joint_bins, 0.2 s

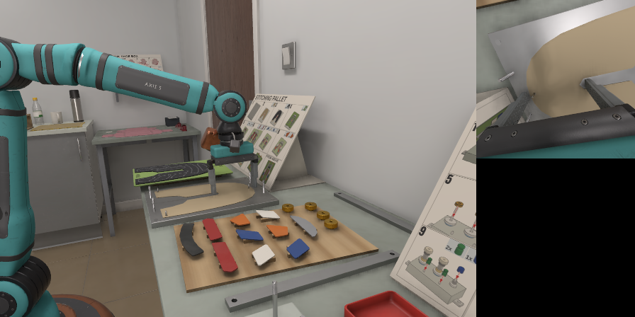R joints 30 3 105 0 71 -103, 600 -308 28, 2 0 -100, -95 30 -2, 110. Camera 112 -980 310, 58 78 -24, 79 -61 -4

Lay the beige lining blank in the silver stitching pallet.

123 125 122 127 139 135 255
